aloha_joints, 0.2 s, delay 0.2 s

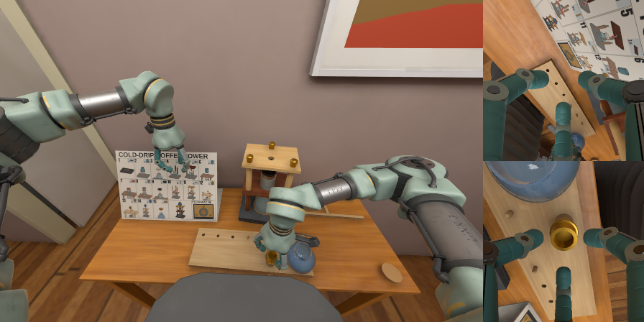R joints 86 27 -102 132 -133 100 120, 335 -86 111, 0 -1 -100, -71 70 -1, 48, tips 0 -32 146, 28 16 147, -27 16 146. L joints 109 41 -99 93 -112 112 15, 521 238 292, -1 -1 -100, 100 1 -1, 36, tips 0 26 146, 23 -13 147, -22 -13 147. Torso joints 358. Base. Camera 113 5 645, 78 3 -62, 4 -100 0
[1.898, 0.723, -1.734, 1.630, -1.960, 1.963, 0.260, 0.25, 0.000, 0.026, 0.146, 0.023, -0.013, 0.147, -0.022, -0.013, 0.147, 1.496, 0.476, -1.773, 2.303, -2.319, 1.742, 2.088, 0.34, 0.000, -0.032, 0.146, 0.028, 0.016, 0.147, -0.027, 0.016, 0.146, 0.358, 0.000, 0.000, 0.000]

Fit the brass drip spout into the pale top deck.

[1.878, 0.829, -1.770, 1.645, -1.984, 1.930, 0.181, 0.25, 0.000, 0.026, 0.146, 0.023, -0.013, 0.147, -0.022, -0.013, 0.147, 1.485, 0.470, -1.778, 2.301, -2.332, 1.738, 2.097, 0.33, 0.000, -0.032, 0.146, 0.027, 0.016, 0.147, -0.027, 0.016, 0.146, 0.358, 0.000, 0.000, 0.000]
